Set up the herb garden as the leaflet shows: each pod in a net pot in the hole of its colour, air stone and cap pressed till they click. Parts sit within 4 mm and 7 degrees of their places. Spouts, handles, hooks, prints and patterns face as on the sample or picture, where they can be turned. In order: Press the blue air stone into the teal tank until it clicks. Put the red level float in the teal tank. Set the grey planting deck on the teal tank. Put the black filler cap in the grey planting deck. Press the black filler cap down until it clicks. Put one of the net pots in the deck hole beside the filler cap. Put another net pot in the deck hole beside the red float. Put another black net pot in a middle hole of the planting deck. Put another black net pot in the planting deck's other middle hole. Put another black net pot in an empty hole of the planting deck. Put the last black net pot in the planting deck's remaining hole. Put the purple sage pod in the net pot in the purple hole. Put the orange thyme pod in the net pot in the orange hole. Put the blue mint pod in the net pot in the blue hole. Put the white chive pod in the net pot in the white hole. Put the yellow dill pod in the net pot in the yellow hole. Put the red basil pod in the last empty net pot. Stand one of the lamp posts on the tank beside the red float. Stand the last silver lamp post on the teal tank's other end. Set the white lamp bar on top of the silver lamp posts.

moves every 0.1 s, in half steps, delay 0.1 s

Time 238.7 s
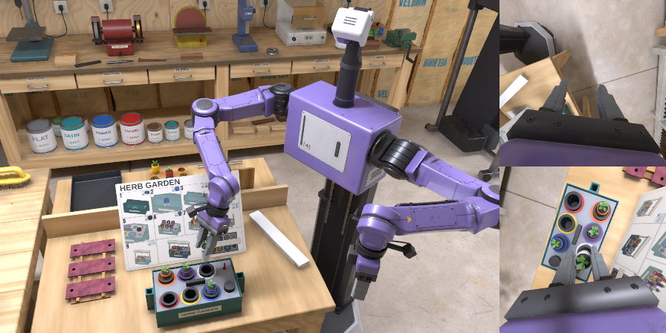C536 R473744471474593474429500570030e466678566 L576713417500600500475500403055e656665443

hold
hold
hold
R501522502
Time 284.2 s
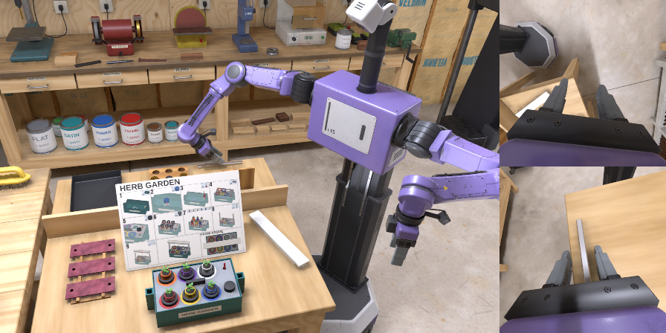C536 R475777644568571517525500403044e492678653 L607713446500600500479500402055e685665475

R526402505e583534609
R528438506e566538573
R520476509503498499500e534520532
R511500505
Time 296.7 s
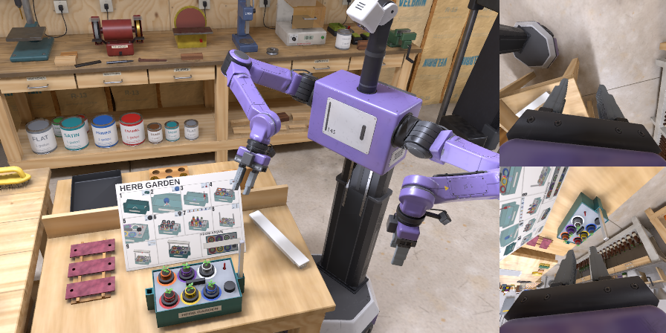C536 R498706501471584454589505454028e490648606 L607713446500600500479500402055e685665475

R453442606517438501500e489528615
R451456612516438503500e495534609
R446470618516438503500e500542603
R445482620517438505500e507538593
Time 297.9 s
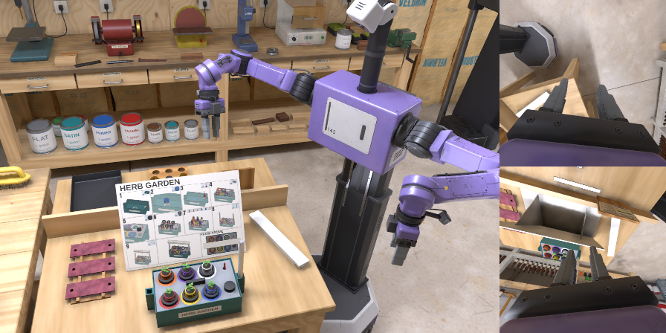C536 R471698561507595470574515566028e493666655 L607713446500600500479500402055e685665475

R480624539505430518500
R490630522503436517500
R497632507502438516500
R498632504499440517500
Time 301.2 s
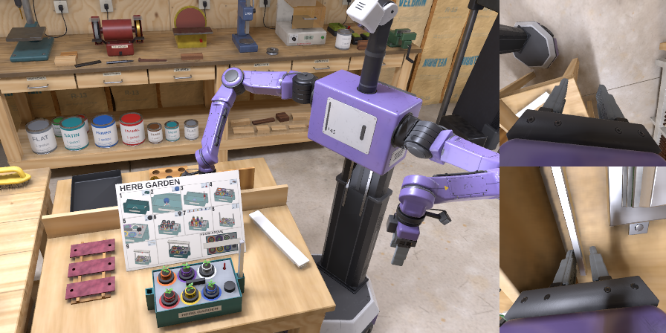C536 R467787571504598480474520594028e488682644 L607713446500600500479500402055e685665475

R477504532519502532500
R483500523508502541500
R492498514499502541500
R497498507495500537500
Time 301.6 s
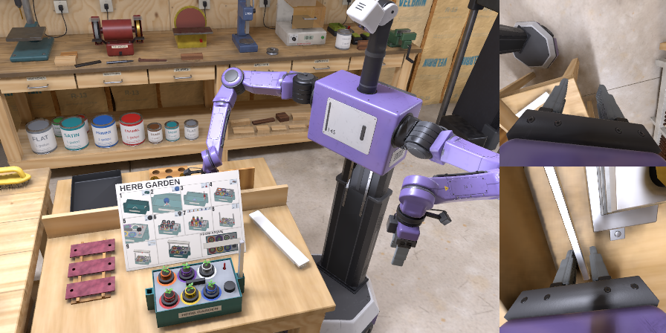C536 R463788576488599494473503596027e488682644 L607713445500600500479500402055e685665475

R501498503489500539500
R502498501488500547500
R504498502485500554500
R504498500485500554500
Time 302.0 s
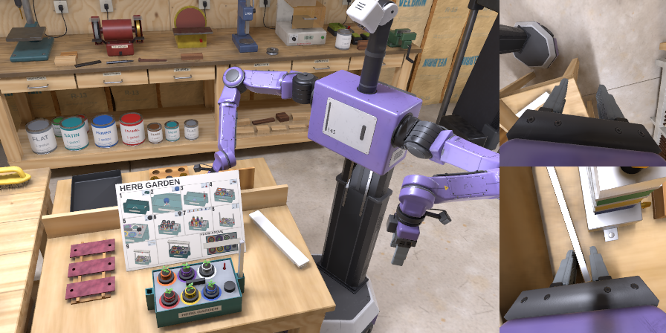C536 R462787578459591489473499596027e489683648 L607713446500600500479500402055e685665475

R504498500486498546500
R504500500490498533500
R503500499494500519500
hold
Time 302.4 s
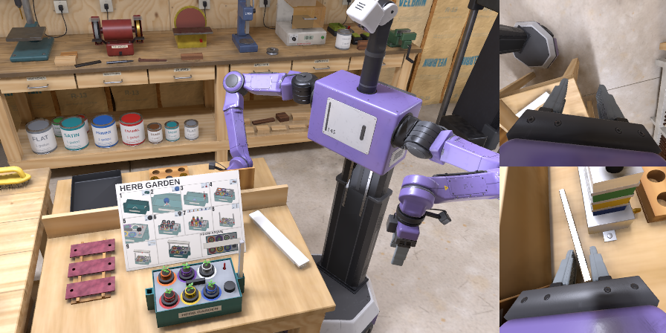C536 R463786578434573482473500596028e490687647 L607713446500600500479500402055e685665475

R501502498500500500500
R501502498501500498478
hold
hold
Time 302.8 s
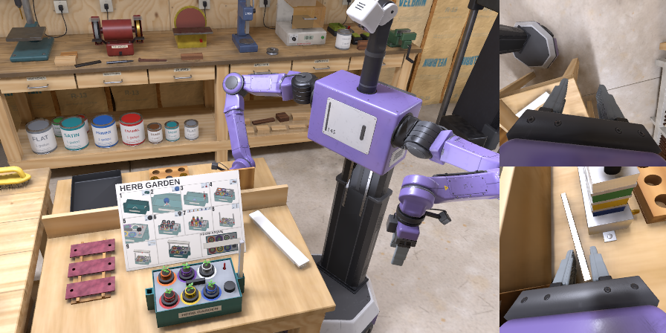C536 R463786578431570481473500596027e490688646 L607713446500600500479500402055e685665475

R500502500
hold
hold
R500476500
R500448500501498498500
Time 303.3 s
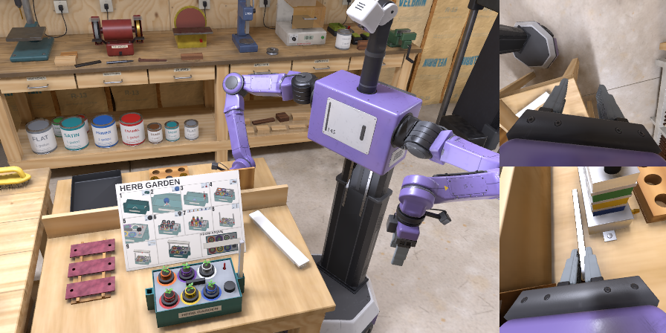C536 R463786578431570481473500596013e489688646 L607713446500600500479500402055e685665475

R497414501502494496500
R498396504504488491500
R497384512511476476500
R497380516516462463500
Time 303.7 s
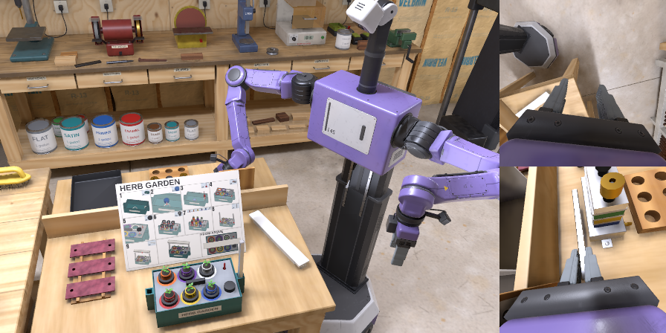C536 R463776578433572480471500596013e493682655 L607713445500600500479500402055e685665475

R496376520521450457500e573480593
R497374521524446456500e550484559
R498372523528446456500
R498372525532446457500
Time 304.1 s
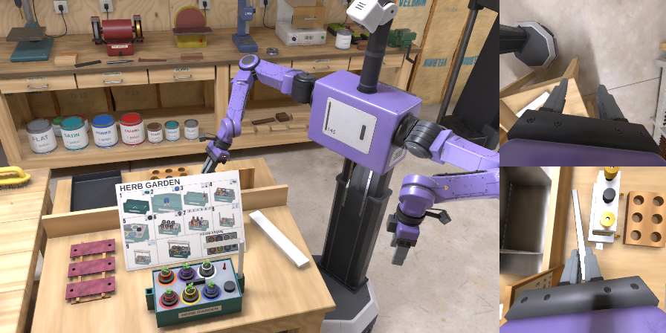C536 R462752582459588476446498584013e505678672 L607713446500600500479500402055e685664475

R499370528537444460500
R498370530540444463500
R494368533543444467500
R494368534546444470500
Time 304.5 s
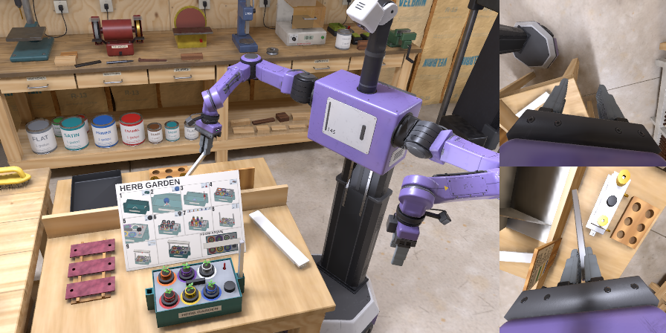C536 R462729587489599488421499562013e503676670 L607713446500600500479500402055e685665475

R493368536549446473500
R493374532550448481500
R494396524542454488500e471436441
R496422514533464495500e488420458
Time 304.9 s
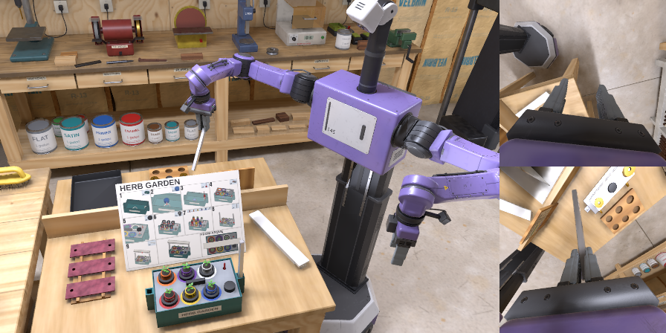C536 R462709592505599511407501536013e494670658 L607713446500600500479500402055e685665475

R498438514528472497500e503410473
R502442516523478497500e512408477
R503440517525476498500e519406476
R517422516533466499500e534382467
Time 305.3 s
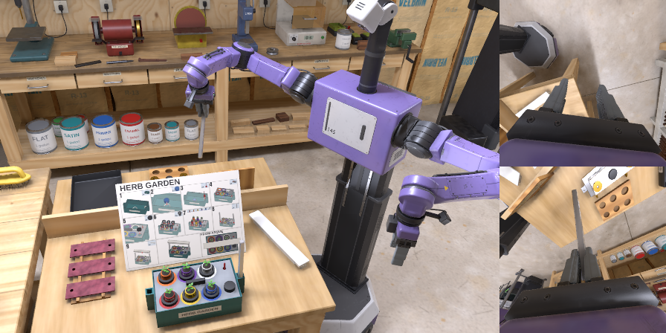C536 R461693596504594534401500512013e494656652 L607713446500600500479500402055e685664475

R533404515545456502500e554360456
R559398511550450505500e577352453
R574414506550452507500e583372456
R565456502539464506500e562418468
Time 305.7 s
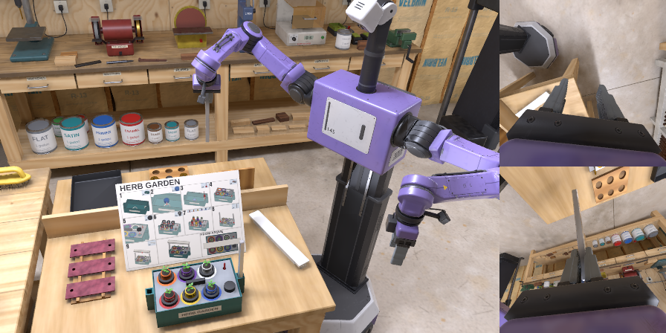C536 R466678598492583555401499487013e502633646 L607713446500600500479500402055e685664475

R544494500524476504500e530460481
R518514499e509488491
R502512501
hold
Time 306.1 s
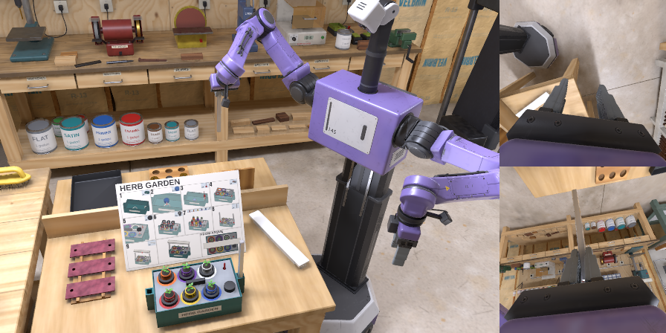C536 R476673598479571567405500470013e510623641 L608713445500600500479500402055e685664475

hold
hold
hold
hold
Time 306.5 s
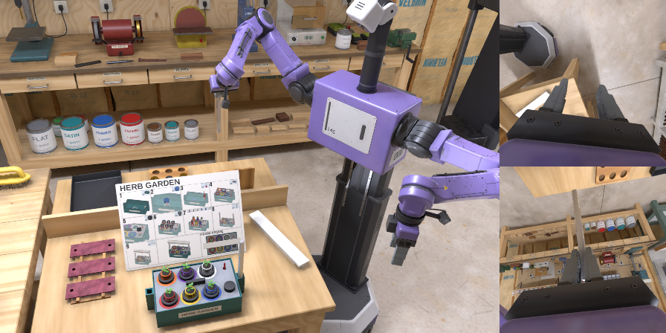C536 R476674599479571567405500470013e510623642 L607713446500600500479500402055e685664475

B505500502
B519500507
B533500514
B540501518
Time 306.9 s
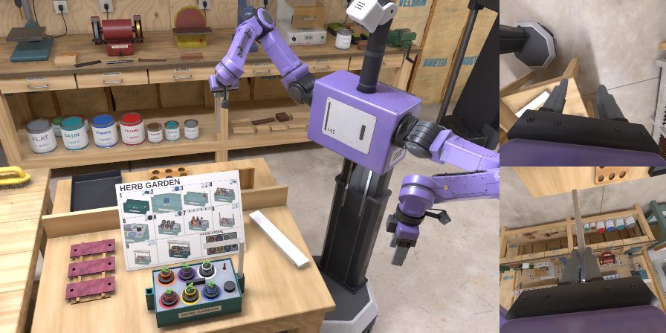C536 R475674598479571567405500470013e508623639 L607713445500600500479500402055e683664473

R490504484503500499500 B536501517
B522500510
R509496509 B512500507
B517501515
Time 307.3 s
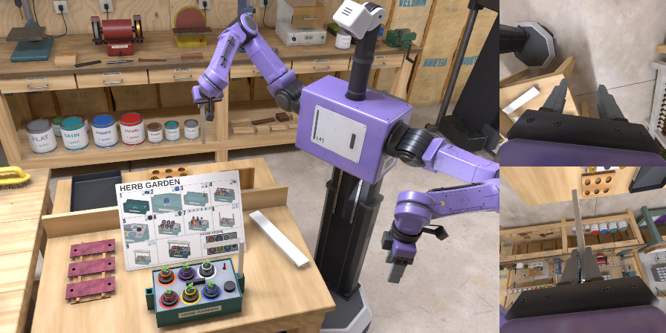C536 R463675578476571567406501466013e496623624 L601714432501600501483501401055e679664466

B529501526
R497502494 B534501530
L487514477 B528501523
B514500512
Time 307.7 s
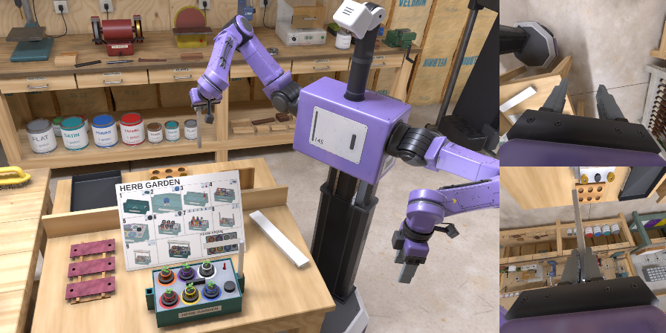C536 R461673569471572564408499460013e487623610 L606712430499600499489499401055e679665463

R507494509 L505496508
hold
hold
hold
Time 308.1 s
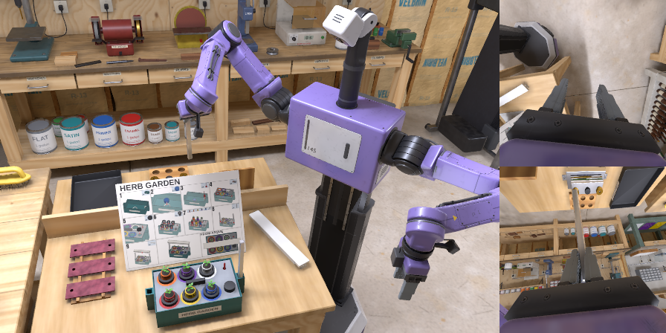C536 R453675553470570565410501457013e484622606 L604715420501600501492502400055e681666463

hold
hold
R486508480
hold
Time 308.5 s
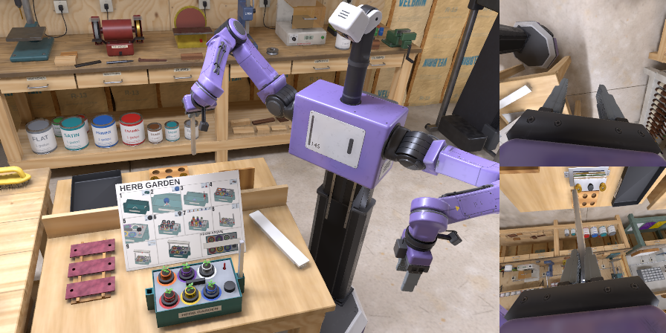C536 R455674557470571564410500457013e484623605 L605713423500600500492500400055e679664462

hold
hold
hold
R503506476501518498500
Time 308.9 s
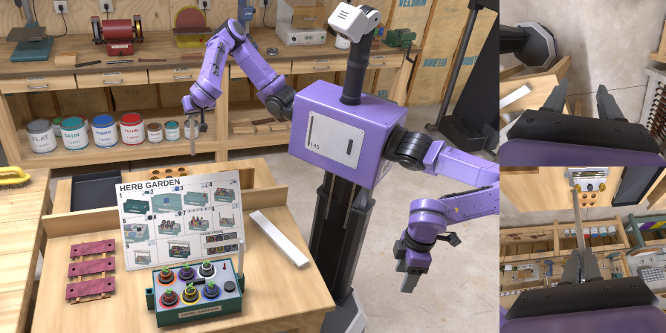C536 R456674558470571563410500457013e484623604 L606713424500600500492500400055e679664462

R511508460501538498500
R525510443502564501500
R536512429501580503500
R542514416499590502500
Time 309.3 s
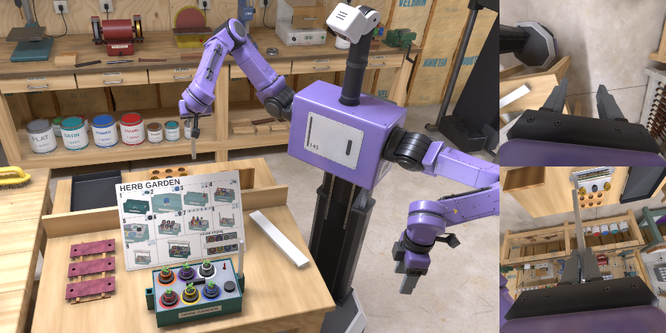C536 R456675554480571568404501471013e486619594 L605713423500600500492500400055e679664462

R540516407499594502500
R537516405499594502500e541510368
R535516404499594502500e531526383
R536516402500594500500e517534407
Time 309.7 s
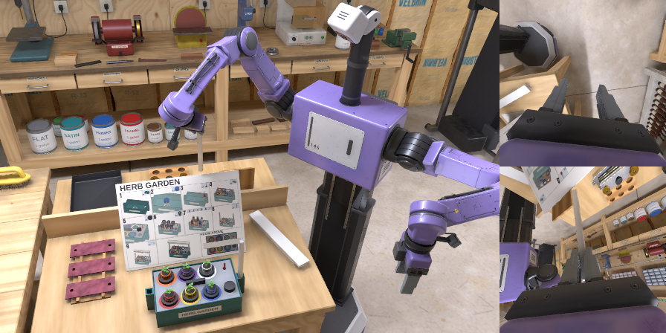C536 R464677539518570569403500525013e495616568 L606713423500600500492500400055e679664462

R536516402500596500500e500536434
R535516400500596500500
R532516398500596500500
R528514396498596499500
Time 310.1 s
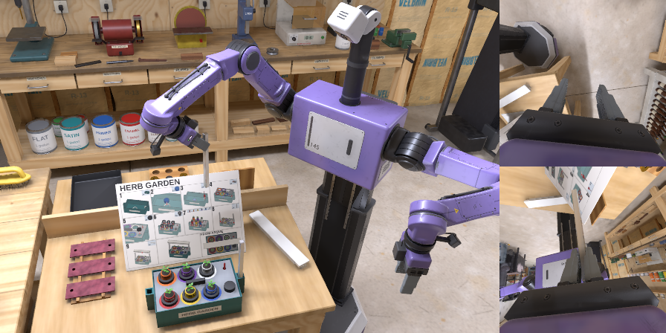C536 R471681519555571544439499579013e496622554 L606713423500600500492500400055e679664462

R526514396498598499500e509500494
R524514395498598499500e525490490
R522514394500598500500e540482489
R519514395500596500500e551476489
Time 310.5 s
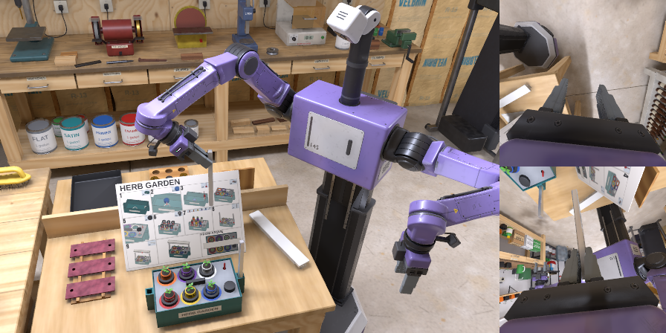C536 R475684502570571510485500599013e497623552 L605713423500600500492500400055e679664462

R517516395499596502500e564474487
R510518399499596502500e573474484
R503518403500598500500e581478482
R489522414500598500500e578484484
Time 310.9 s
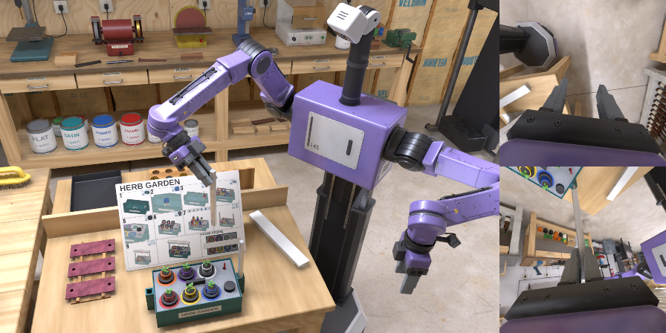C536 R480687481561571465549500587013e507619550 L605713423500600500492500400055e679664462

R475528422500598500500e558484498
R458534435499596502500e532484513
R443540447500596500500e514486516
R429546459500596500500e503494507
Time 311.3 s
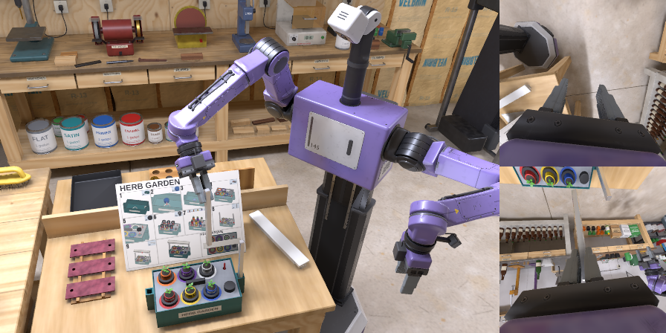C536 R476692465532571437589500545013e517617548 L606713423500600500492500400055e679664462

R420550466500598500500e498502496
R415552470499598502500e497514482
R415554474502596501500e503526464
R422548478502588501500e521538447
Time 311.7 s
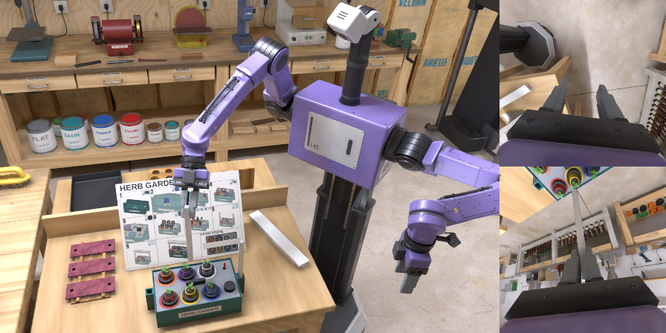C536 R463700458491571430599500487013e517617548 L605713423500600500492500400055e679664462

R447530487499558502500e523532455
Re517518475
hold
R500498504500502500500
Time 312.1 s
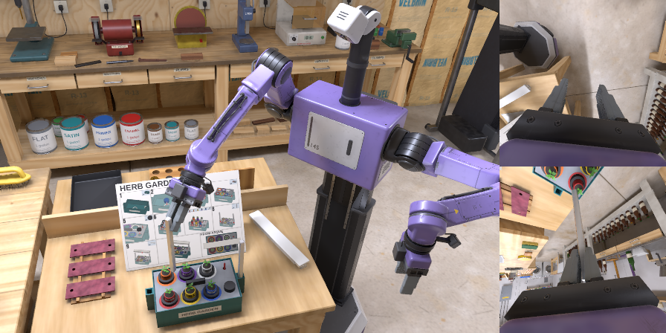C536 R452707455464571439587500450013e520623540 L605714423500600500492500400055e679664462

hold
hold
hold
R489508495500486500500
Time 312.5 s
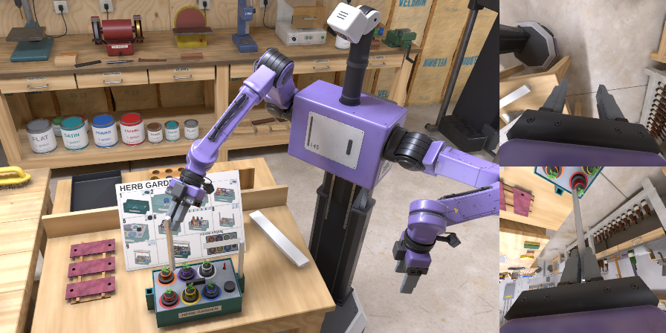C536 R452707455464571439586500449013e521623540 L605713423500600500492500400055e679664462

R477514495500474500500
R467516496498464499500
R463516496498462499500
R462518493498458499500
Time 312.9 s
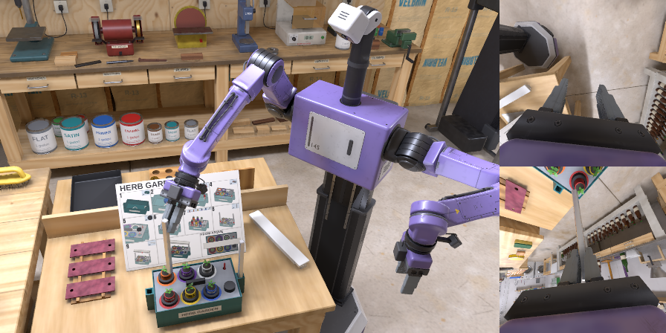C536 R450708454470571436591501458013e511624542 L606713423500600500492500400055e679664462

R463520492500456500500
R463522492500454500500
R462522493500454500500
R460524497498454499500
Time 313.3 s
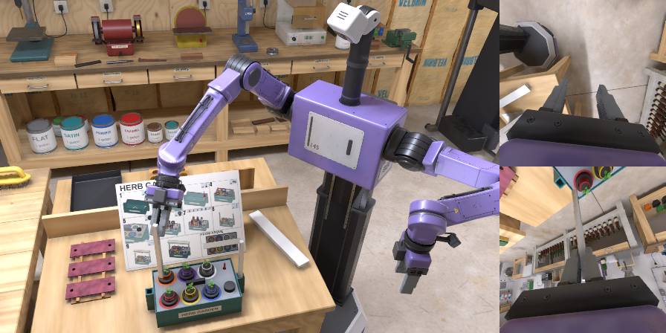C536 R443712453490571430599500486013e496630545 L606713423500600500492500400055e679664462

R459526498498456499500
R463530499500460500500
R471534498500468500500
R480532497499476502500
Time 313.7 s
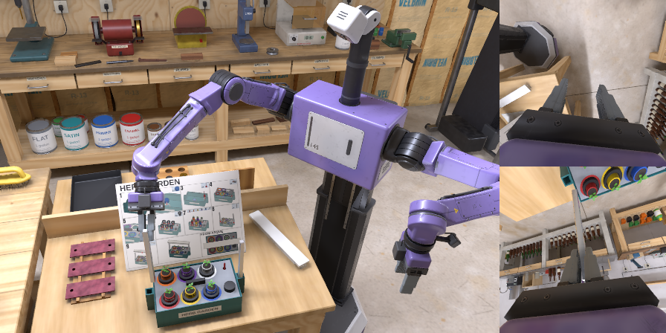C536 R437716452508571430599499511013e484644545 L605713423500600500492500400055e679664462

R488528500499486502500
R495520501500492500500
R497512501
hold
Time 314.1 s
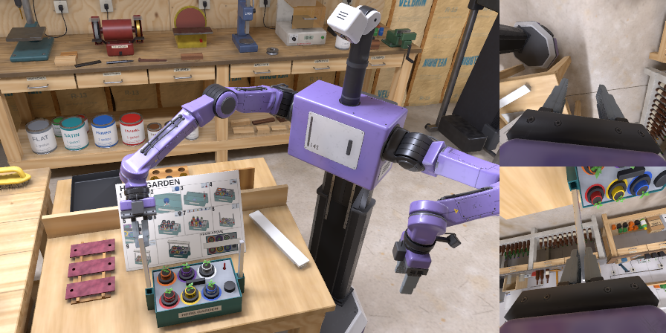C536 R433722452518571432597500525013e480654544 L605713423500600500492500400055e679664462

hold
hold
R502514501
R502530501499500502500
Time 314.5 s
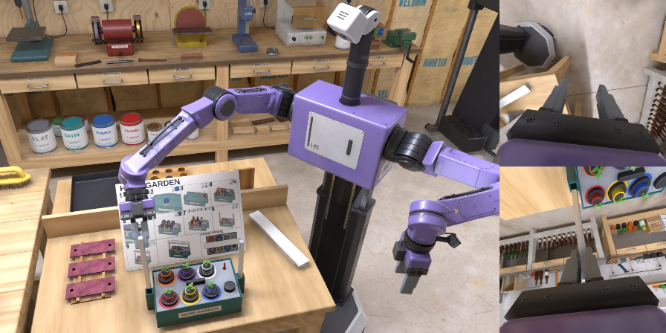C536 R433723452519571432597499526013e480655543 L605713423500600500492500400055e679664462

R500538500
R500536500
R499528502
R499524502
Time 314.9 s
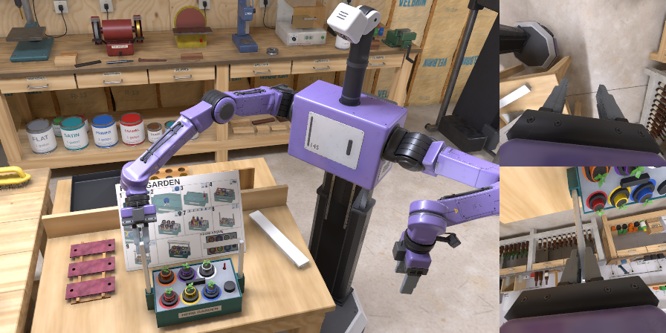C536 R433728452518571432597500526013e479658543 L605713423500600500492500400055e679664462

R499518502500500500500
hold
hold
hold
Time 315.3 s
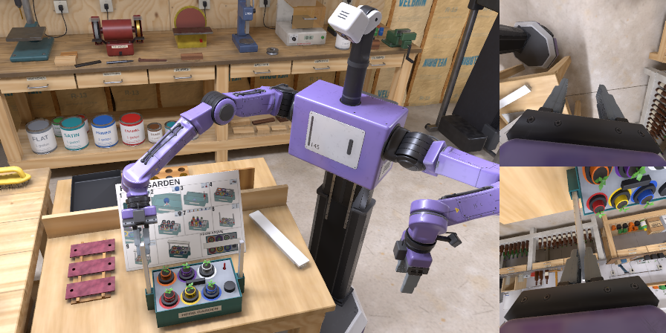C536 R433730452518570431597500526013e478660543 L606713423500600500492500400055e679664462

hold
R501528498
R501546498
R500564500
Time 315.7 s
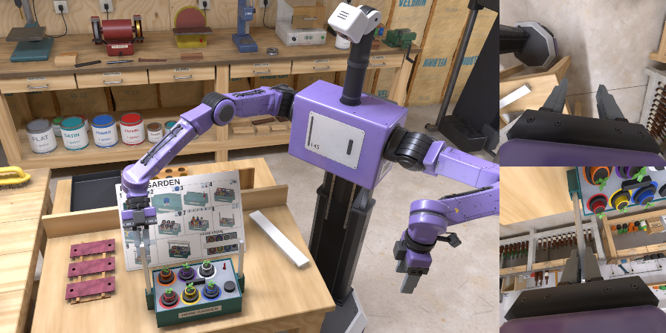C536 R433732452518570431597500526013e478660543 L606713423500600500492500400055e679664462

R498568499
R498560499
R500546500
R500536500
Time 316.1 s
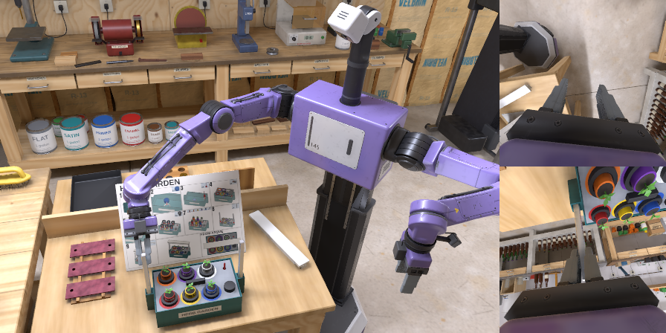C536 R433740452519570431596500526013e477667542 L606713423500600500492500400055e679664462

R500530500
R500530500
hold
hold
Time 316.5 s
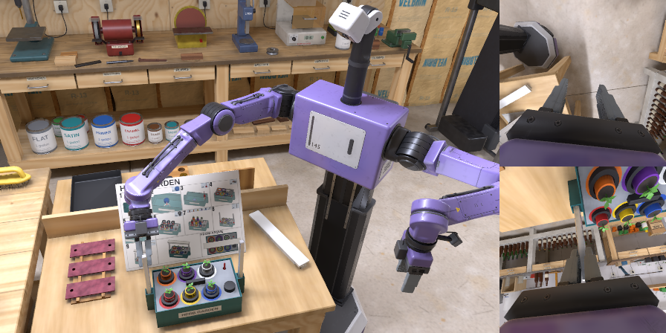C536 R433742452518569430597501526013e477669542 L606713424500600500492500400055e679664462

R498536499
R499540502
R499542502
hold
hold
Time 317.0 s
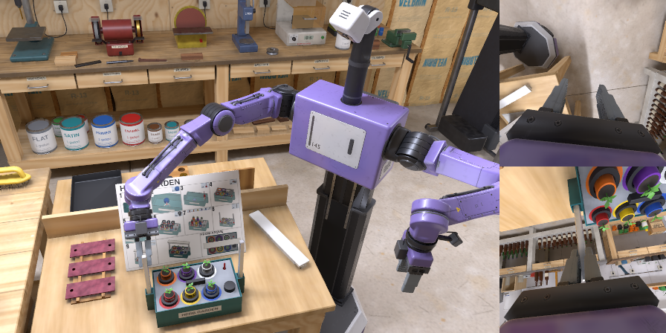C536 R433742452518568429597501526013e477670543 L607713424500600500492500400055e679664462

hold
R499522502
R499506502
R499502502
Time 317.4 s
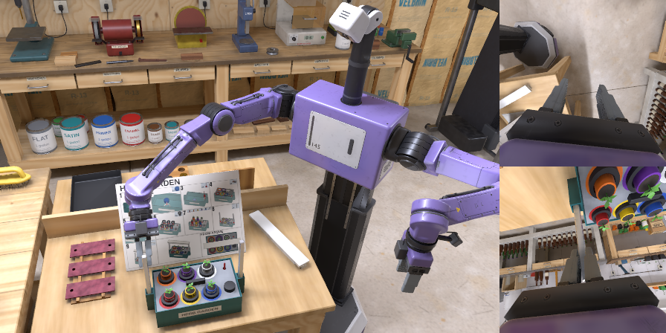C536 R433742452518568429597501526013e477670543 L606713424500600500492500400055e679664462

Re510492487
hold
hold
hold
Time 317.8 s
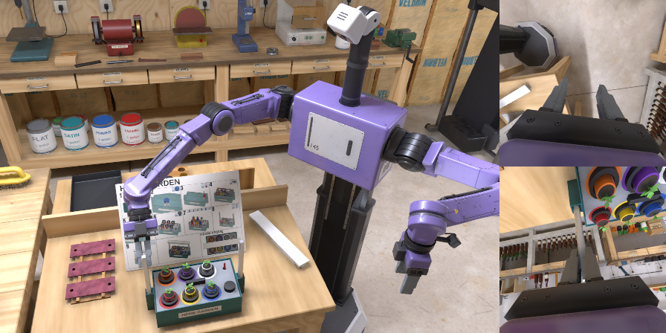C536 R433742451519570431597500526013e478668542 L606713423500600500492500400055e679665462

R499502502503500499521
hold
hold
R500500500502500501500
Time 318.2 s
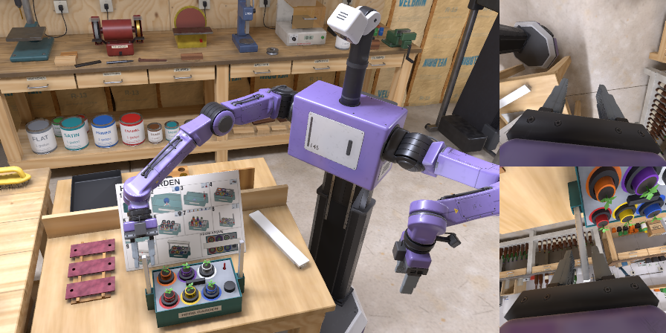C536 R433742452519570431597500526034e478668541 L605713423500600500492500400055e679665462

R501496503
R496478514
R494458529500502500500
R497444547502510501500
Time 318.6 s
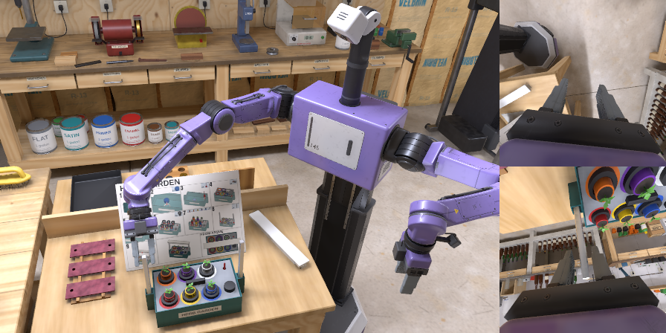C536 R432740453518571432597500526034e478667542 L605713423500600500492500400055e679665462

R512450561506522501500
R540488564513544501500
R567530567519566500536
R587556569524580498500
